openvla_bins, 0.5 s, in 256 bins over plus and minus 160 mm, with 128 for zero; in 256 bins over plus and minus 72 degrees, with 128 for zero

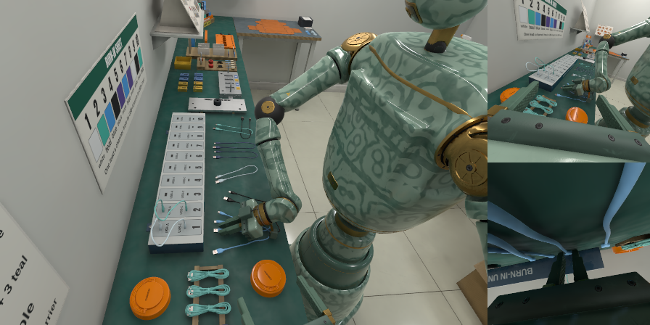R -64 205 822, -89 37 27, 6 67 -74, 14. L 54 239 479, -38 -48 79, 93 -18 33, 110. Base. Camera 717, 9 -74 -66

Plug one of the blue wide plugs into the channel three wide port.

132 90 93 110 136 125 0 128 128 128 128 128 128 255 128 128 128
